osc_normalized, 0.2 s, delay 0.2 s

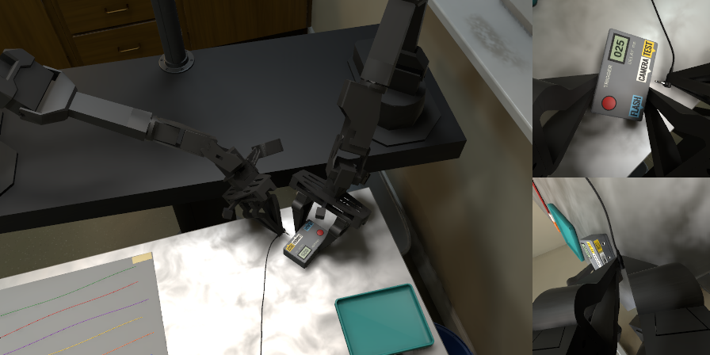R 330 157 20, 56 52 -65, -51 -41 -76, 6. L 361 214 13, 34 -40 -85, -76 -66 0, 49. Camera 808 79 861, -58 7 -81, 17 98 -3

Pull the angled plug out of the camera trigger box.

[0.016, -0.004, -0.003, 0.000, 0.000, -0.004, 0.96, 0.000, 0.000, 0.000, 0.000, 0.000, 0.000, -0.35]
